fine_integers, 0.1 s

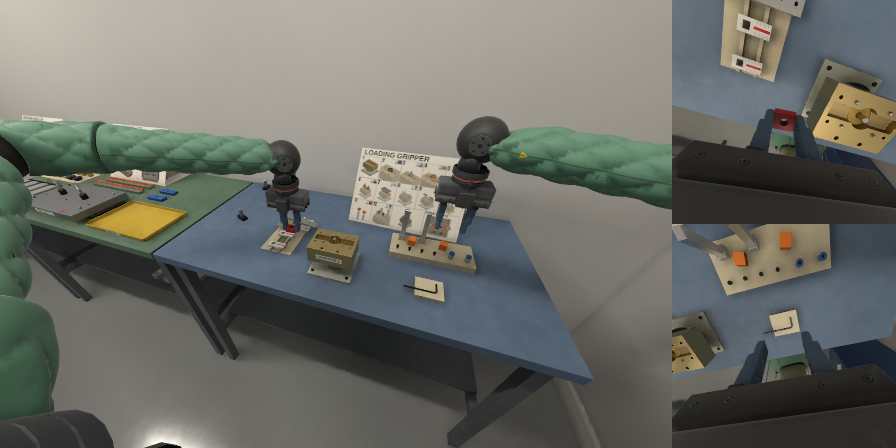R 658 -156 212, 0 0 -100, -9 -100 0, 48. L 650 277 144, -1 1 -100, 0 -100 -1, 28. Base. Camera 148 21 545, 79 19 -58, 23 -97 0
65778,-15580,21233,31384,-1372,10,4797,64986,27651,14431,-31325,49,87,2774,0,0,0

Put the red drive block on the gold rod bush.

65751,-15556,21239,31380,-1373,30,4797,65600,22100,15168,-31410,598,69,0,1,1,-2
